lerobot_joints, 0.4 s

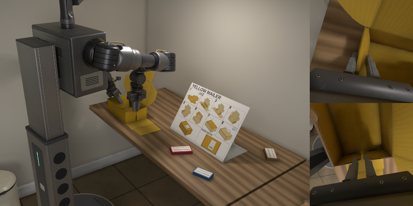R joints 77 4 -106 90 -68 -13 93, 451 -6 85, 2 9 -100, 99 -15 0, 18. L joints 68 37 -111 108 -38 -51 -48, 505 214 50, 51 -7 -86, -16 -99 -2, 24. Torso joints 805. Base. Camera -685 -1290 887, 65 64 -41, 71 -70 3
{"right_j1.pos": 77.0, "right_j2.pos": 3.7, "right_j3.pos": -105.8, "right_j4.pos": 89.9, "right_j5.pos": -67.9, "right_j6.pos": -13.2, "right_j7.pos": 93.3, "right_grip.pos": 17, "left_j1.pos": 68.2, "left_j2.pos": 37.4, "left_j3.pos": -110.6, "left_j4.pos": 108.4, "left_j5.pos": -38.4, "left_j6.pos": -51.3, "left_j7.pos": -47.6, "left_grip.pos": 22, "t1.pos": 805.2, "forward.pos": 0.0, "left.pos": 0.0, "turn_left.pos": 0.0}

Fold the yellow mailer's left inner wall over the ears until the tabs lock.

{"right_j1.pos": 76.4, "right_j2.pos": 3.3, "right_j3.pos": -106.3, "right_j4.pos": 88.0, "right_j5.pos": -67.3, "right_j6.pos": -12.8, "right_j7.pos": 91.9, "right_grip.pos": 17, "left_j1.pos": 66.8, "left_j2.pos": 36.2, "left_j3.pos": -111.6, "left_j4.pos": 104.3, "left_j5.pos": -36.9, "left_j6.pos": -51.2, "left_j7.pos": -49.4, "left_grip.pos": 9, "t1.pos": 803.8, "forward.pos": 0.1, "left.pos": 0.0, "turn_left.pos": 0.1}
